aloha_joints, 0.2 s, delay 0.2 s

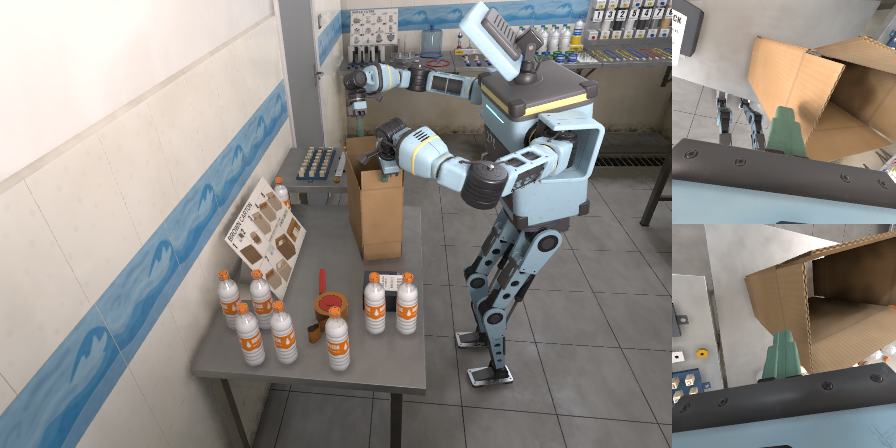R joints 106 40 -84 73 113 -88 28, 548 -218 378, -5 42 -91, -11 90 42, 0. L joints 102 40 -79 94 103 -80 -118, 501 133 369, 5 -41 -91, 12 -91 41, 0. Torso joints 503. Base. Camera 654 1379 1044, 1 -83 -56, -100 3 -7
[1.788, 0.700, -1.384, 1.642, 1.805, -1.401, -2.064, 0.00, 1.854, 0.706, -1.466, 1.280, 1.976, -1.544, 0.482, 0.00, 0.503, 0.000, 0.000, 0.000]

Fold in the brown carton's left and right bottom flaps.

[1.797, 0.590, -1.401, 1.579, 1.772, -1.415, -2.018, 0.00, 1.858, 0.659, -1.474, 1.327, 1.938, -1.516, 0.572, 0.00, 0.503, 0.000, 0.000, 0.000]
